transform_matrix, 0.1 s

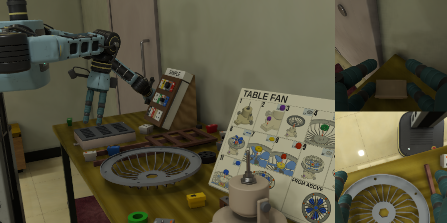R 285 -299 210, -26 0 -97, 0 100 0, 112, tips 19 -66 131, 19 66 131, -19 66 131, -19 -66 131. L 588 570 47, 46 69 -56, 83 -55 0, 36, tips 19 26 131, 19 -26 131, -19 -29 131, -19 29 131. Base. Camera 343 -1472 481, 14 96 -23, 99 -16 -6
right matrix: -0.966 0.003 -0.257 0.285 0.002 1.000 0.003 -0.299 0.257 0.002 -0.966 0.210; gripper: 0.112; thumb: 0.019 -0.066 0.131; index: 0.019 0.066 0.131; middle: -0.019 0.066 0.131; ring: -0.019 -0.066 0.131
left matrix: 0.311 0.832 0.459 0.588 0.466 -0.554 0.689 0.570 0.828 -0.001 -0.561 0.047; gripper: 0.036; thumb: 0.019 0.026 0.131; index: 0.019 -0.026 0.131; middle: -0.019 -0.029 0.131; ring: -0.019 0.029 0.131
base: 0.000 0.000 0.000

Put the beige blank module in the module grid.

right matrix: -0.966 0.003 -0.258 0.285 0.002 1.000 0.003 -0.299 0.258 0.002 -0.966 0.211
left matrix: 0.303 0.842 0.446 0.580 0.472 -0.540 0.697 0.558 0.828 -0.001 -0.561 0.076; gripper: 0.000; thumb: 0.019 0.011 0.126; index: 0.019 -0.004 0.123; middle: -0.019 -0.003 0.123; ring: -0.019 0.003 0.123
